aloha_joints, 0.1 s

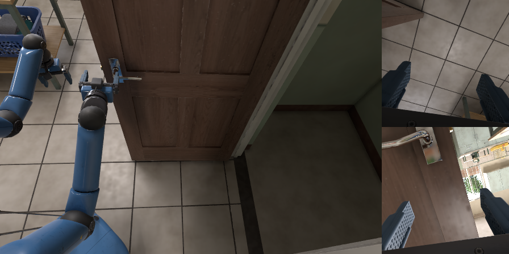R joints -35 20 108 17 -53 -7, 577 192 1155, 65 73 -22, -73 68 11, 94. L joints 33 27 88 0 -112 21, 506 497 936, 4 2 -100, -82 58 -2, 94. Torso joints 705. Camera 298 -421 1828, 43 30 -85, 66 -74 7
[0.584, 0.467, 1.530, 0.002, -1.956, 0.372, 1.00, -0.605, 0.342, 1.892, 0.298, -0.918, -0.122, 1.00, 0.705]

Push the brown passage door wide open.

done
